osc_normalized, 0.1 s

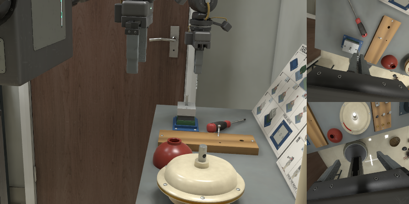R 362 -135 294, 0 0 -100, 0 -100 0, 110. L 492 283 199, 0 0 -100, 15 -99 0, 8. Base. Camera 475 -918 444, -9 95 -29, 99 11 4

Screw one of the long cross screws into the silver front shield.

[0.000, 0.000, 0.000, 0.000, 0.000, 0.000, -1.00, -0.046, 0.091, -0.062, -0.003, -0.004, 0.034, 1.00, 0.000, 0.000, 0.000]
